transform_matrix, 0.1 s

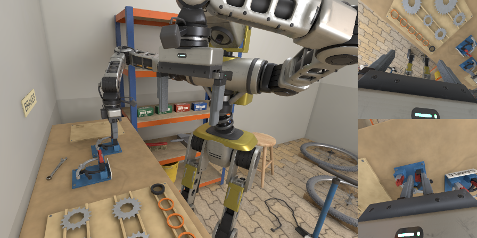R 336 -333 936, 1 2 -100, 45 89 2, 21. L 476 111 1167, 0 0 -100, 0 -100 0, 110. Base. Camera 785 310 1283, -77 -54 -34, -59 81 4
right matrix: -0.892 0.452 0.011 0.336 0.452 0.892 0.022 -0.333 0.000 0.025 -1.000 0.936; gripper: 0.021
left matrix: 1.000 0.001 0.000 0.476 0.001 -1.000 0.000 0.111 0.000 0.000 -1.000 1.167; gripper: 0.110
base: 0.000 0.000 0.000

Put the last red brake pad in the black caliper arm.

right matrix: -0.892 0.453 0.011 0.337 0.453 0.891 0.022 -0.333 0.000 0.025 -1.000 0.941; gripper: 0.027
